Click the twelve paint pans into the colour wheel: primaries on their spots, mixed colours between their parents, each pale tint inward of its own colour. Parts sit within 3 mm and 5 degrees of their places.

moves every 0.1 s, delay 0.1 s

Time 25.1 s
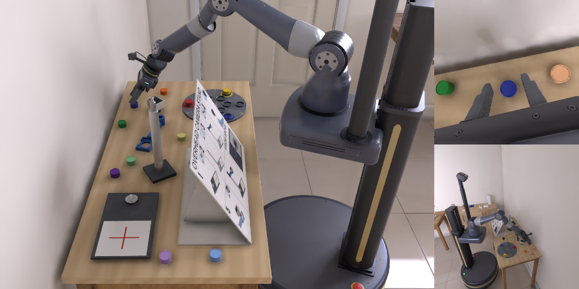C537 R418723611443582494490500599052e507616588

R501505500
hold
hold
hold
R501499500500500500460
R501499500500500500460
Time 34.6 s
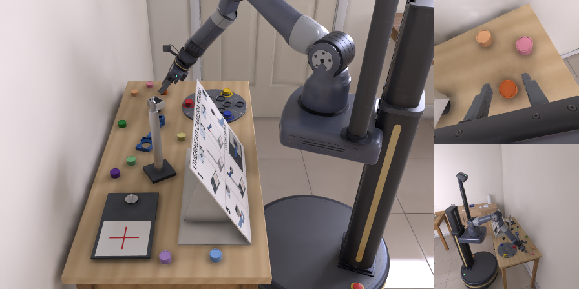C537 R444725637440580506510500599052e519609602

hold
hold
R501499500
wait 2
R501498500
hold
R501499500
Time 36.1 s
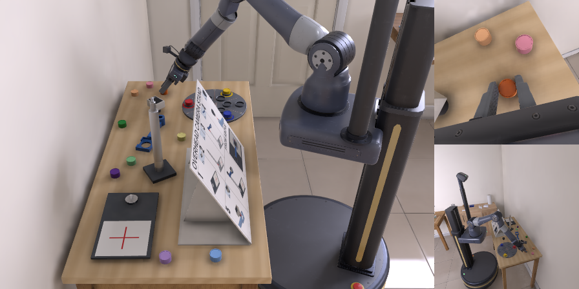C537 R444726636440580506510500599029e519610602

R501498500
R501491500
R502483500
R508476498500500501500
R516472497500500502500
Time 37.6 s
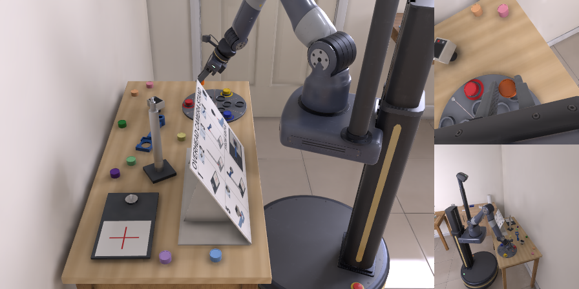C537 R484712631440579512519500598028e539586602

R511509499
R504503499
hold
hold
hold
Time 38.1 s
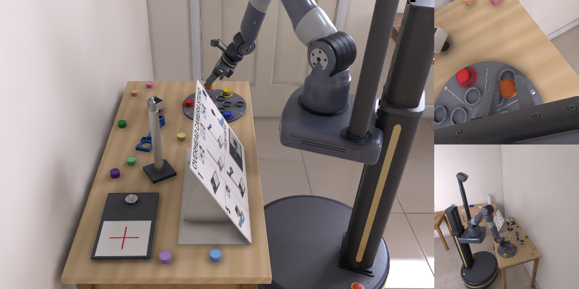C537 R490716631441580513522500598028e540588604

hold
R499499500
R499500499
R500500499
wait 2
R492503501
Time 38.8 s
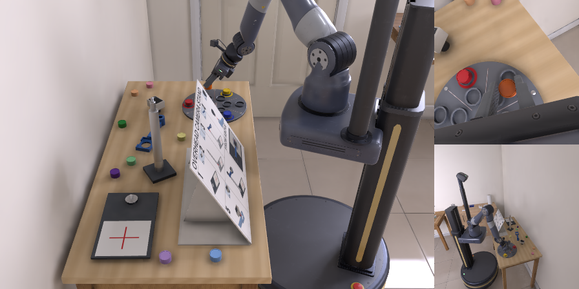C537 R489716631441580513522500598028e539588604

R485507503
R485509503
R491509502
R496509501
R499511501
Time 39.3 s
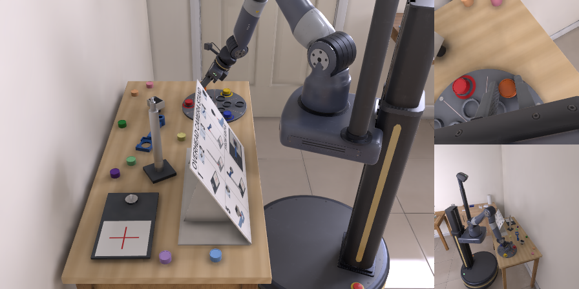C537 R483721632441580513522500598028e535592605

R500514500
R501515500
R501513500
hold
R501506499
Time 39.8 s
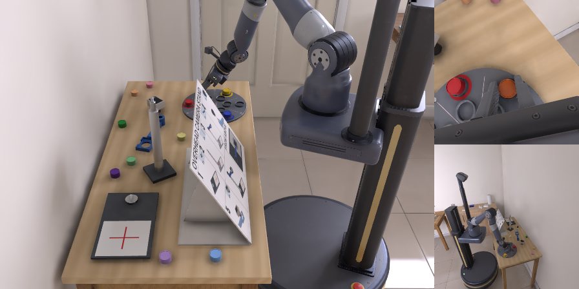C537 R483724632440579513522500598028e534596607

R501499499
R501498499
hold
hold
R501497500
hold
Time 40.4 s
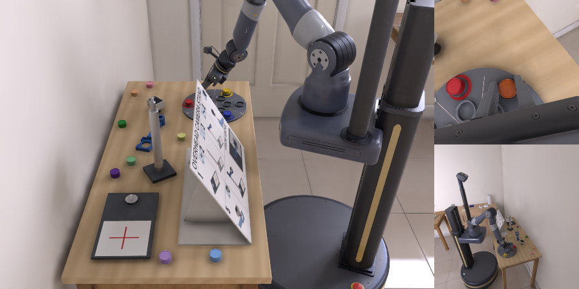C537 R483724632441580513522500598028e534595606

R501496500
hold
hold
R501496500500500500512
hold
hold
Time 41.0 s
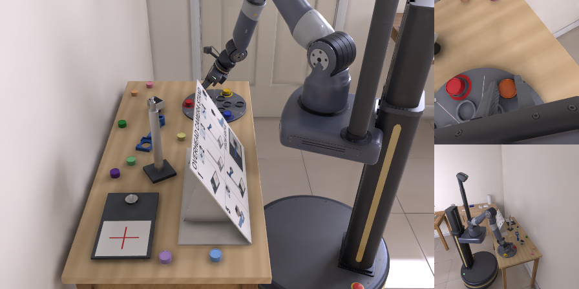C537 R483724632442580513522500598029e534595606

hold
R501497499
R501489499
R495481494500499500500
R484477486500496500500
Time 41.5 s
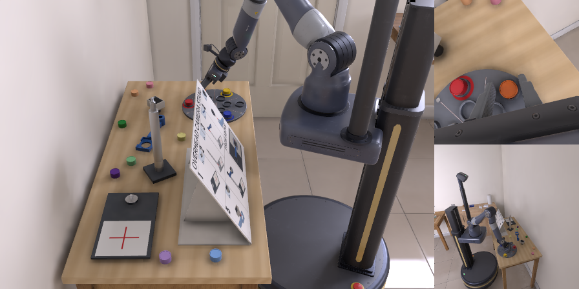C537 R483721632442580513522500598040e535593605

R471478477500492500500
R459483468500489500500
R453487463499489500500
R452487461499489501500
R453488462500490501500
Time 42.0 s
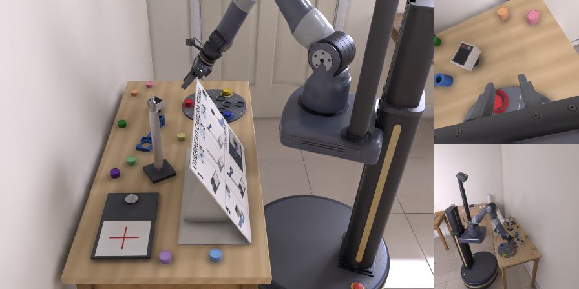C537 R465711619440580504507500600040e530587593

R452490462500491501500
R451493462500492500500
R450496461500492501500
R451502461500494501500
R451507461500495501500
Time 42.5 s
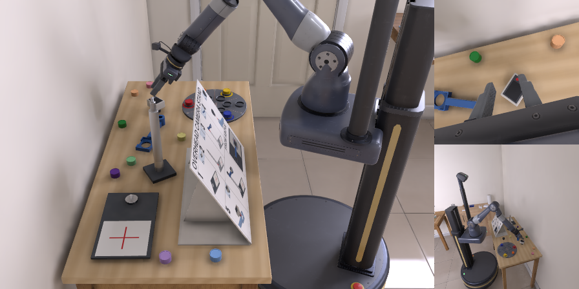C537 R438707598440580495490499600040e519591580

R456512464500496500500
R462517469
R471520476499499500500
R480521483
R489516491
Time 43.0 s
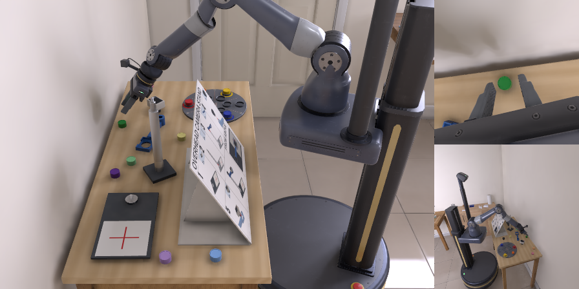C537 R415715580441580491484500599040e506605571

hold
R500500500
hold
hold
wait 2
R502498501
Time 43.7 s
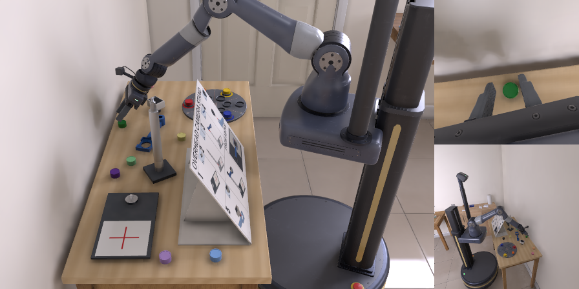C537 R411719577440580490484500599040e503610569

hold
R502499501
hold
hold
R501508500500500500512
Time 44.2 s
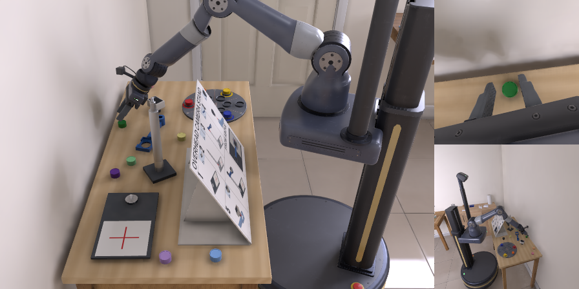C537 R412719577440580490484500599040e504610570

R501517500
R500517500
R500511500
R501505500
hold
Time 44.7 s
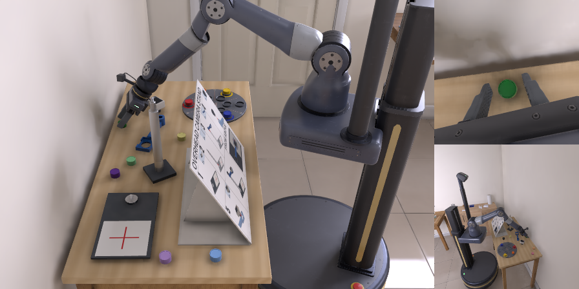C537 R412726577440580490484500599052e502615570

hold
hold
R501499500500500500460
R501499500500500500460
R501498500500500500460
R501498501500500500460
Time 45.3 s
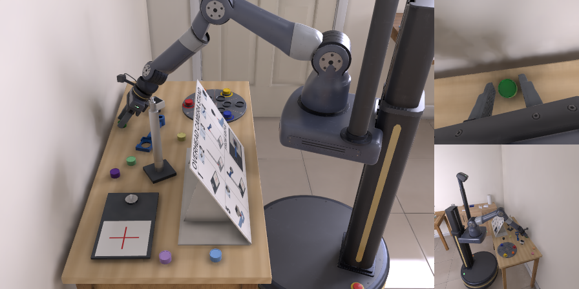C537 R412726577441580490484500599037e501615570

R501499500500500500467
hold
R501495500
R501488501
R507479503
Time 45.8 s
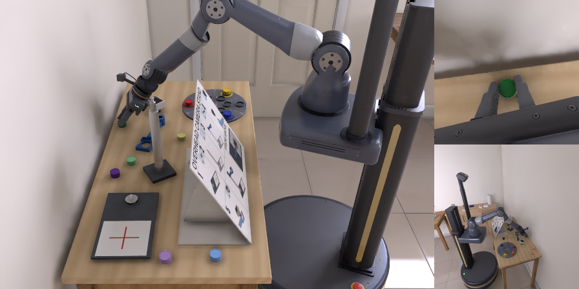C537 R412725577441580490484500599028e502614570

R517470506500499500500
R528469509500498500500
R538474512500498500500
R546479515500498499500
R549485516501497499500
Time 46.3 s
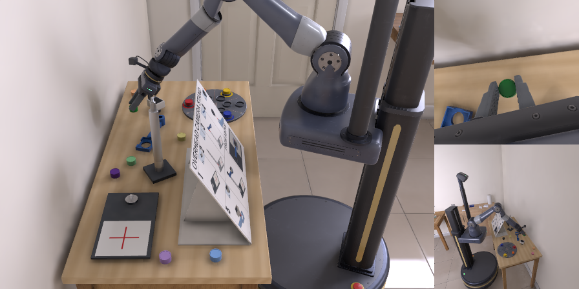C537 R423712581441580489482500598028e510599572

R551490516500497499500
R552494516499498499500
R552497516499498499500
R553499515499498499500
R553501514
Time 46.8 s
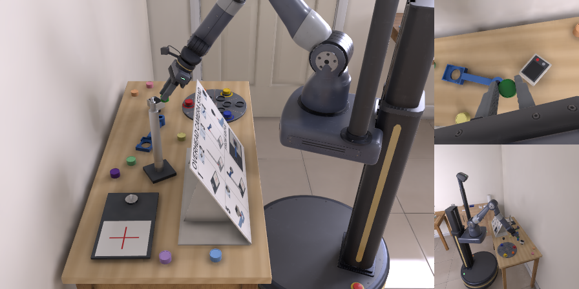C537 R453706590443581486477501597028e523585579

R553502512500501500500
R552502512500503500500
R553502513500505500500
R556502515500508501500
R558501517500511501500
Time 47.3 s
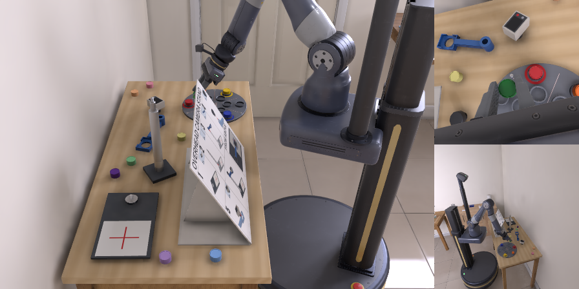C537 R483707597442580489483501598028e535579588

R560501518501515500500
R560502518501518500500
R557507517500519500500
R552512515500519500500
R541516511501516500500
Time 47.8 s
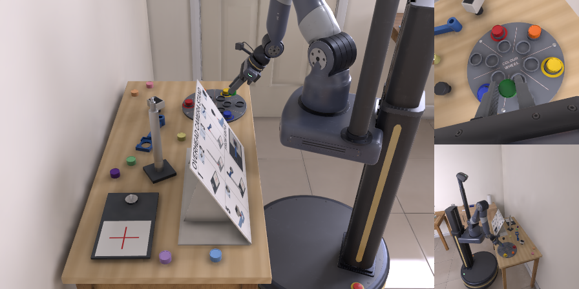C537 R515709606440580508514501599028e550577599

R529519507501512499500
R518516504501507499500
R507507502
hold
hold
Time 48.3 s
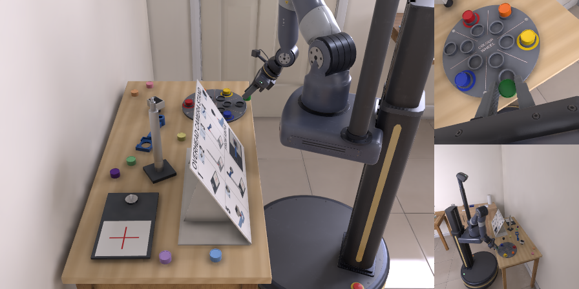C537 R526716609442580518529500596028e553586612

R500499500500500500500
R500500500
R495502500
R486505502
R483508503
R487509503
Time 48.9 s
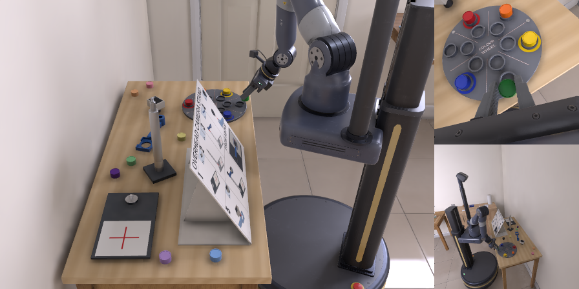C537 R523717610442580518529500596028e550587611

R493510502
R497510501
R499512500
R501513500
R500514499
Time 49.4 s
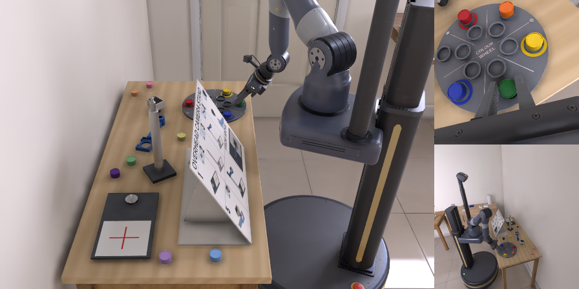C537 R520723611442580518529500596028e545592613

R500511499
R500507499
R500500499
R500497499
R500496499
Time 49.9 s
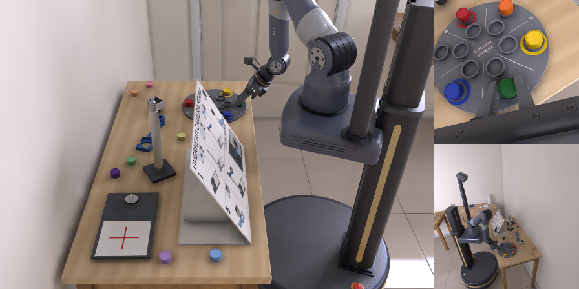C537 R520724611442579518529500596028e545594614

hold
hold
hold
R500496499
R500494500
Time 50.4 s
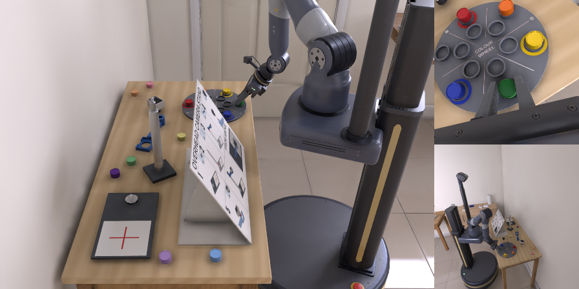C537 R519723610442580518529500596028e545593613

R500499500
R500505500
R500506500
R501504500
hold
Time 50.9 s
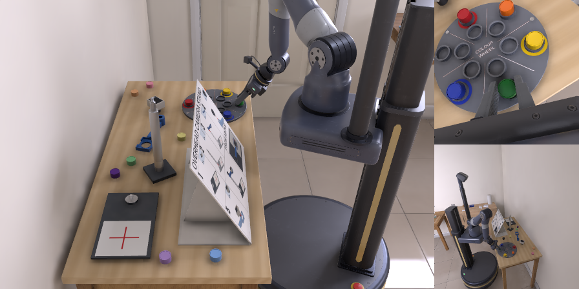C537 R519723610442579518529500596028e545593613

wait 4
R500500499
R499500499
hold
hold
R499500499500500500512
hold
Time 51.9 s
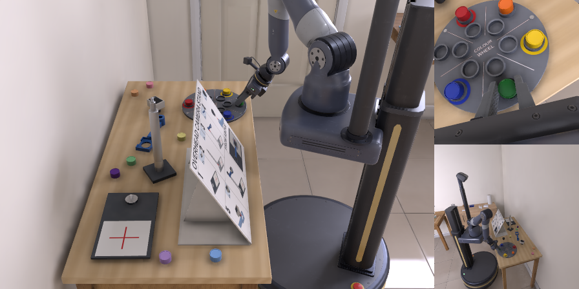C537 R519724610443580518529500596028e544594614

hold
hold
R501495500
R501486499
R502485505503500499500
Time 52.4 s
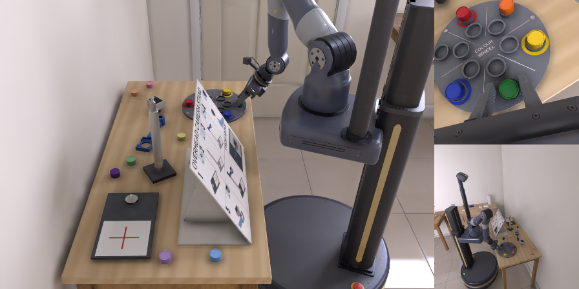C537 R519723610443580518529500596040e544593613

R505492517508500498500
R505501520508500498500
R503508510504500499500
R501511502
R501511500
